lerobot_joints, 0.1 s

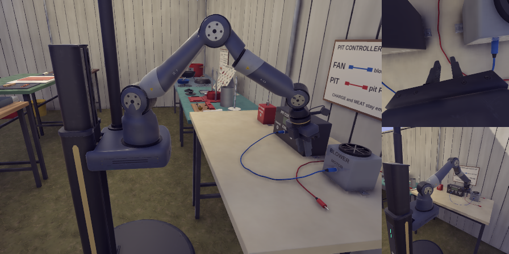R joints 18 55 65 14 43 -37, 663 -160 61, 33 6 -94, 18 -98 0, 27. Torso joints 519. Base. Camera 156 -885 438, 11 93 -35, 99 -11 1
{"j1.pos": 18.2, "j2.pos": 55.1, "j3.pos": 65.1, "j4.pos": 13.7, "j5.pos": 43.3, "j6.pos": -37.4, "grip.pos": 24, "t1.pos": 519.0, "forward.pos": 0.0, "left.pos": 0.0, "turn_left.pos": 0.0}

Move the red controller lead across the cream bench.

{"j1.pos": 18.2, "j2.pos": 55.9, "j3.pos": 65.0, "j4.pos": 13.9, "j5.pos": 42.6, "j6.pos": -37.7, "grip.pos": 24, "t1.pos": 518.9, "forward.pos": 0.0, "left.pos": 0.0, "turn_left.pos": 0.0}
